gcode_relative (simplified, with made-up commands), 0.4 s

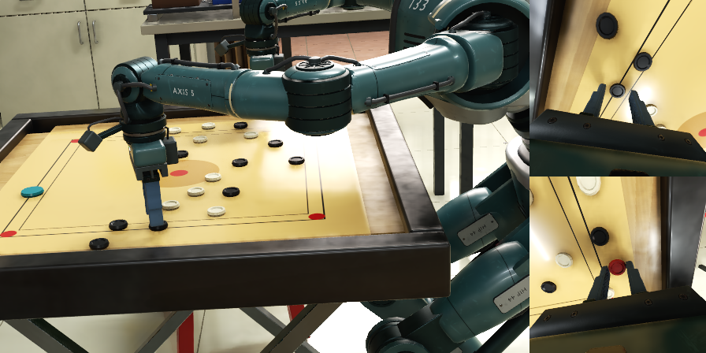R 394 -291 32, -1 0 -100, -1 -100 0, 30. L 559 251 28, 0 0 -100, 25 -97 0, 42. Base. Camera 330 1510 527, 4 -94 -34, -100 -2 -7

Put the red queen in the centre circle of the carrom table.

T1 G91 G1 X38.4 Y75.1 Z0.1 A0.0 B0.0 C0.0 S28.6
T2 G91 G1 X0.0 Y0.1 Z-0.5
